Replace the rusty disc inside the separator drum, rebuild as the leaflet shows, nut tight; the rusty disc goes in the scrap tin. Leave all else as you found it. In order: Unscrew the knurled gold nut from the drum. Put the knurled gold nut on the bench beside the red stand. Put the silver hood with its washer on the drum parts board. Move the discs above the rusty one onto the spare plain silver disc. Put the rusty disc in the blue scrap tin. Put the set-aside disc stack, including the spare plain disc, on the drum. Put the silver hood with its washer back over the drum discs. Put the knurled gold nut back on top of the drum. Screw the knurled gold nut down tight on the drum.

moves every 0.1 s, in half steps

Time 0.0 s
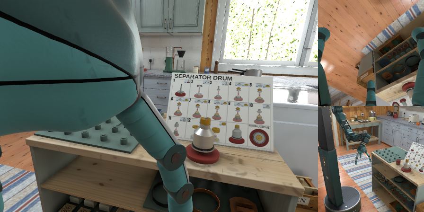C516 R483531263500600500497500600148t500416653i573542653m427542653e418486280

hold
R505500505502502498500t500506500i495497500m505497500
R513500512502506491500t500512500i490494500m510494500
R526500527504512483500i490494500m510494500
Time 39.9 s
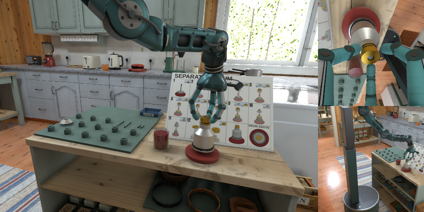C516 R539552385484597481440475424042t500471652i525515652m474515653e474483356

R496500501500594498500
R496498501500548498500
R494500501500514500500
hold
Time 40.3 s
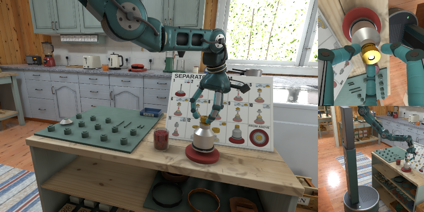C516 R539552385479597487418476448042t500471652i525515652m474515653e473484356

hold
hold
Rt500505501i496498501m505497500
Rt500509501
R494500499t500504500i496498500
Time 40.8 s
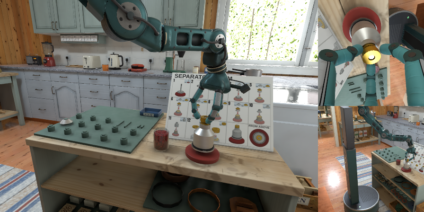C516 R539552385479597487419476447034t500476653i523513653m478513653e474484356

Rt500505500i495497500m505497500
Rt500505498i495497498m505497498
Rt500514494i484491492m515491492
Rt500521489i476486485m524486485
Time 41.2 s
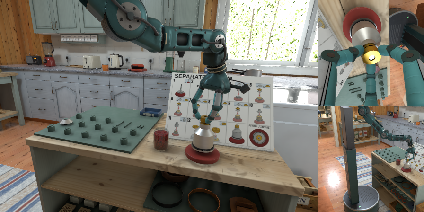C516 R539552385479597487419476447028t500478652i519511652m481511652e474484356

Rt500520491i478487487m522487487
Rt500522489i474485484m525485484
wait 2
Rt500524487i471483480m528484481
R492498500498474500500t500527485i468482477m531482478
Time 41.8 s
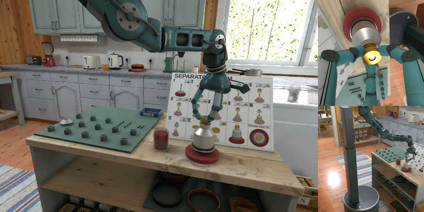C516 R539552385480597487419476446026t500479652i519511652m482511651e473484356

R490498500498428500500t500528484i467481475m532482476
R490496500500392500500
R489496498500380502500
R489496498500378500500
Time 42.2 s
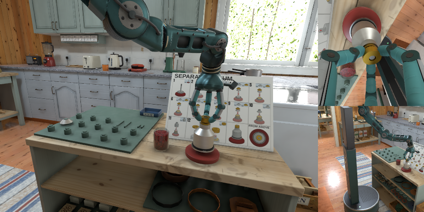C516 R538552385494597476476475406026t500479652i519511652m482510651e474483356

R489496498500376500500
R489496496500376502500
R491496496500378502500
R491496496500378502500
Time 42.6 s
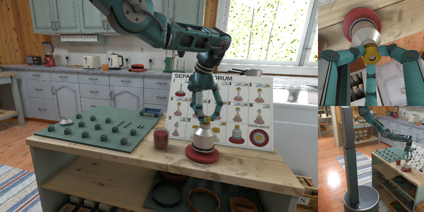C516 R538552385514597480556476421026t500479651i519511651m482510651e477480357

R491494496500378500500
R491494496500378500500
R491494496498378500500
R491494496498378500500
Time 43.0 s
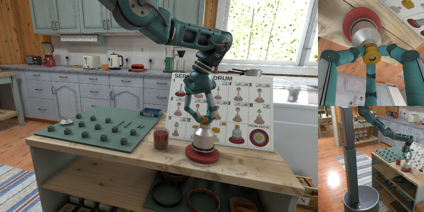C516 R538552384524597498597476491026t500479651i519511652m482510651e479477358

R493494495500380500500
R493494495500380500500
R493494497500378500500
R493494497500376498500
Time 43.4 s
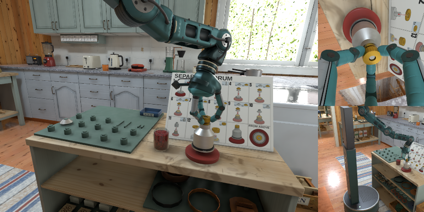C516 R538552384516597517571476567026t500479651i519511652m482510651e480475360

R494494499500376498500
R494494499500378498500
R494494501500378498500
R494496501500378498500
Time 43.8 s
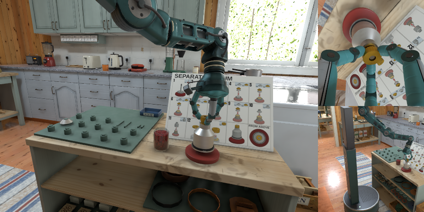C516 R539552384498597524496476597026t500479651i519511652m482510651e478477360

R494496501502376498500
R495496503502376498500m532483477
R495496503502378498500
R493496504500378498500
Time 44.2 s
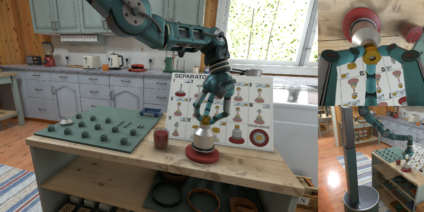C516 R539552385482597517430475567026t500479651i519511652m482510651e475481359

R493496504502378500500
R491496504502378500500
R491496504502378500500m532483477
R491496504502404500500m532483477
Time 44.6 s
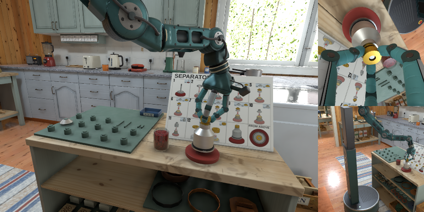C516 R539552385476597495405475481026t500479651i519511652m482510651e473484358

R492496502502450500500m532483477
Rm532483477
R494496499500498500500m532483477
Rm532483477
Rm532483478
Rt500515494i481489490m518491491
Rt500500499i499500500m501500500
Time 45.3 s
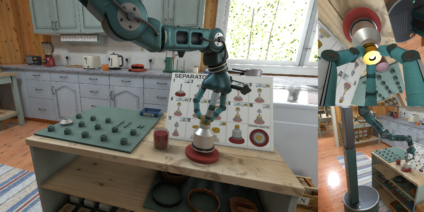C516 R539552385477597492408476470026t500479652i519511652m482510651e473484357

Rt500499500i501500500m499500500
Rt500499500i501501500m499501500
Rt500499499i501501499m499501499
Rt500498499i502501499m499501499
Rt500493500i506503500m494504500
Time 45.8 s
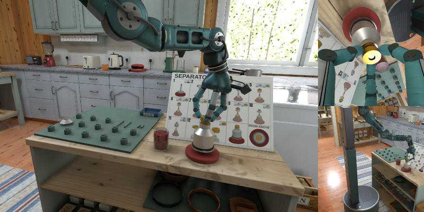C516 R539552385477597492408475470033t500475651i522513652m479512651e473484357

Rt500493501
hold
hold
hold
hold
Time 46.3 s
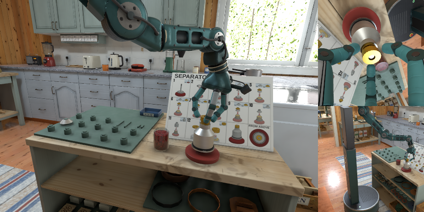C516 R539552385477597492408475470045t500469652i527516652m474515652e474484357

R493500497501522496500
R493500497502562489500m499500500
R491500498501594485500
R494498499498606482500
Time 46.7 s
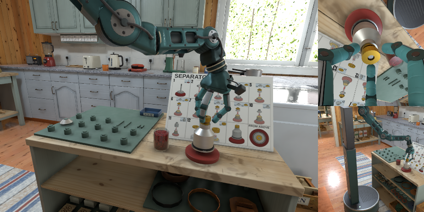C516 R539552385483598503403483515046t500469652i527516652m473516652e470487357

R492498500494608483500
R494498501490608484500
R494498501489596488500
R494498501490574492500
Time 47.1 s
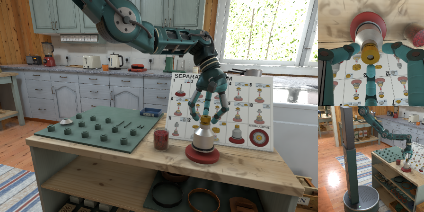C516 R538551385496600504436494576046t500469652i527516652m473516652e470485362

R494498499490558494500
R492496500491550496500
R492496500493542497500
R491496498496524499500
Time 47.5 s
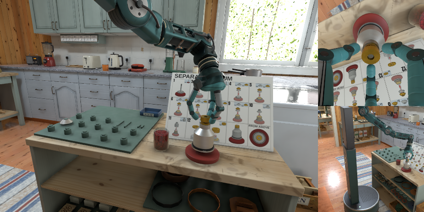C516 R539551385500600500462500592046t500469652i527516652m473516652e475476368

R491496496498508500500
R489496496
hold
Rt500504500i497498500m503498500
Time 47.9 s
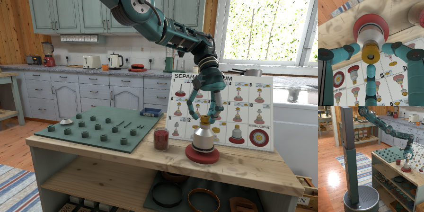C516 R539551385499600499465500594046t500469652i527516652m473516652e477473369

Rt500510500i492495500m508495500
Rt500503499i497498499m503498499
Rt500511496i486492494m514492494
Rt500503500i498499500m502499500
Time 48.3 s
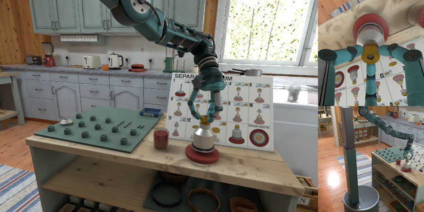C516 R539551385499600499465500594032t500475651i521512651m479512651e477473369

Rt500500501m497502501
Rt500505498i493496498m508495497
Rt500517491i478487487m522487487
Rt500522489i474485483m527484483
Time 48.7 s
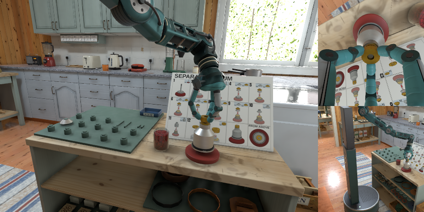C516 R539551385499600499465500594027t500478651i518510651m481511651e477473369

Rt500517491i479488487m522487487
Rm521488488
Rt500516492
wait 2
R491496498500492500500t500517492i478487486m522487487
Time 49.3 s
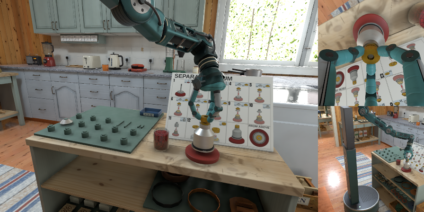C516 R539551385499600499465500594026t500478651i518510651m481511650e477473369

R491498498502474500500t500518491i477486485m523487486
R493498497502456498500
R494498499500450498500t500520490i475485484m525486485
R496498499500442498500t500522488i472484480m528484481
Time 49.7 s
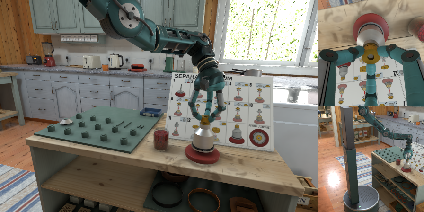C516 R539551385500600500439500579026t500478651i518510651m481511650e471482365

R496500501500424500500t500523487i471483479m529483480
R496500501502404500500t500524487i470482478m530483479
R496500501502394500500i470482478
R496500501500392500500i470482478
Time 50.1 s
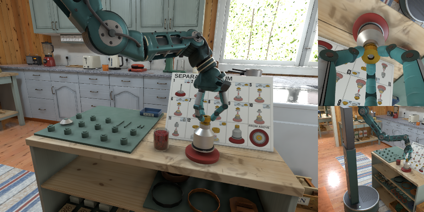C516 R539551385499600500403499523026t500479651i518510650m482511650e463492357

R496500501500392498500
R496500501502400498500
R498498500502438498500
hold
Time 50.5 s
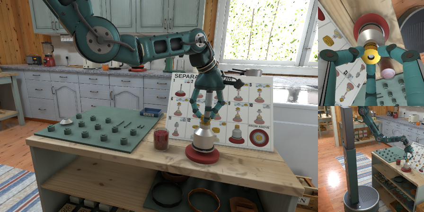C516 R539551385500600500405500468026t500479650i518510651m482511650e459496351

R496494501500496500500
R496490501
R496488501
R496488501
